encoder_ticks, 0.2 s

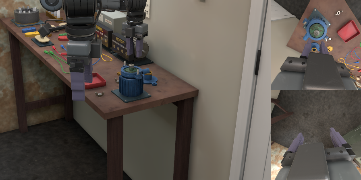R joints -34 98 15 101 -69 3 105, 363 -552 1175, 0 0 -100, 0 -100 0, 94. L joints 6 -8 9 89 -66 -100 -60, 432 178 995, 0 0 -100, -89 45 0, 32. Torso joints 769. Base. Camera 557 -1520 1622, -6 90 -42, 100 8 1
1657,3167,2213,3195,1263,2083,3242,94,2119,1955,2153,3065,1302,912,1364,32,769,0,0,2048

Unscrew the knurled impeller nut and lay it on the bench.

1659,3166,2213,3195,1262,2083,3241,94,2113,1960,2117,3057,1276,923,1278,32,768,0,0,2048
